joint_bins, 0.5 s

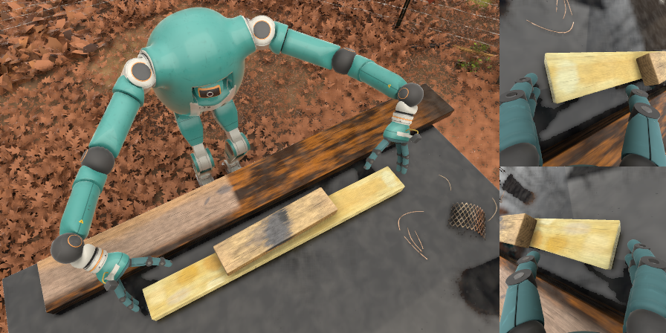R joints 85 63 -7 41 -95 85 -114, 715 -441 74, 51 51 -69, 31 -86 -40, 126, tips 0 -75 146, 12 74 147, -12 74 147. L joints 82 65 -20 59 -87 76 -96, 717 360 74, 49 -50 -72, -29 -87 41, 126, tips 0 75 145, 12 -74 147, -12 -74 147. Torso joints 365. Camera 1013 -265 1008, -46 22 -86, 46 89 -2

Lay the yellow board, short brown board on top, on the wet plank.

110 121 126 166 128 114 156 255 128 128 128 128 128 128 128 128 128 124 119 121 147 119 114 148 255 128 128 128 128 128 128 128 128 128 128
